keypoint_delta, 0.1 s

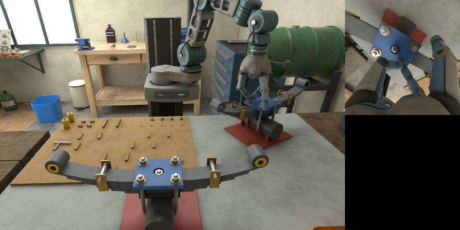R 294 319 753, 0 100 0, -98 0 -20, 0, tips 0 -10 154, 98 0 155, 0 8 154, -98 0 155. Base. Camera 487, -1 46 89, 100 2 0

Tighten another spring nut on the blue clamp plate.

R500501500501500498500500501t500526481i500500500m500462465r500500500 B500500500
